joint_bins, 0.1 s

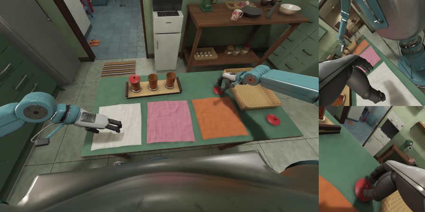R joints 68 67 -87 83 64 -30 28, 543 -442 823, 0 0 -100, 100 3 0, 29, tips 15 25 124, 22 69 125, 4 69 125. L joints 43 74 -56 135 90 -56 -40, 298 200 903, 1 0 -100, 0 100 0, 75, tips 15 -1 124, 21 -91 125, 4 -92 125. Torso joints 307. Base. Camera 135 -7 1346, 51 -5 -86, -10 -100 0

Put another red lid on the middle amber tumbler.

127 127 128 127 128 129 128 76 128 128 128 128 128 128 128 128 128 128 128 128 128 128 128 128 200 128 128 128 128 128 128 128 128 128 128 128 128 128
